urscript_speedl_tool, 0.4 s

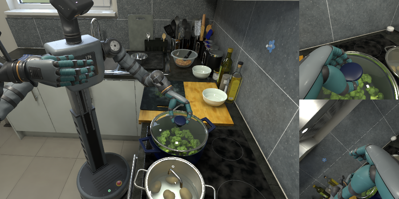R -212 227 514, 69 12 72, 73 -10 -68, 96, tips 15 -12 123, 21 106 124, 4 106 125, -13 107 122, -28 104 102. L 132 536 586, -1 79 -61, -98 11 16, 37, tips 16 -20 124, 21 -79 126, 4 -66 125, -13 -73 121, -27 -82 109. Camera 722, 0 59 81, 100 0 0

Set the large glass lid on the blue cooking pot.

speedl(in_tool([0.000, 0.000, 0.000, 0.00, 0.00, 0.00]), a=5) # right
rq_move(0) # right
set_thumb([0.000, 0.000, 0.000]) # right
set_index([0.000, 0.000, 0.000]) # right
set_middle([0.000, 0.000, 0.000]) # right
set_ring([0.000, 0.000, 0.000]) # right
set_little([0.000, 0.000, 0.000]) # right
speedl(in_tool([-0.016, 0.000, 0.016, 0.03, 0.02, 0.02]), a=5) # left
rq_move(194) # left
set_thumb([0.000, 0.000, 0.000]) # left
set_index([0.000, 0.000, 0.000]) # left
set_middle([0.000, 0.000, 0.000]) # left
set_ring([0.000, 0.000, 0.000]) # left
set_little([0.000, 0.000, 0.000]) # left
